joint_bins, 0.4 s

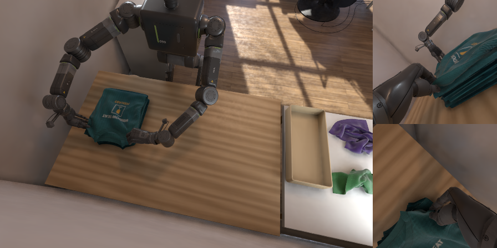R joints 74 46 -73 56 -97 84 -89, 574 -367 92, -4 68 -74, 11 -73 -67, 0, tips 15 37 125, 21 50 126, 7 50 126, -13 47 122, -28 49 109. L joints 59 8 -59 46 125 -53 -90, 569 -96 89, 10 -61 -79, -1 79 -61, 0, tips 15 -41 126, 21 -56 127, 4 -55 127, -13 -48 122, -28 -49 109. Torso joints 312. Base. Camera 840 287 1070, -39 -11 -92, -24 97 -1

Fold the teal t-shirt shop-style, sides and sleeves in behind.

127 127 128 126 128 127 126 1 128 128 128 128 128 128 128 128 128 128 128 128 128 128 128 128 123 129 122 128 128 125 0 128 128 128 128 128 128 128 128 128 128 128 128 128 128 128 128 128 128 128
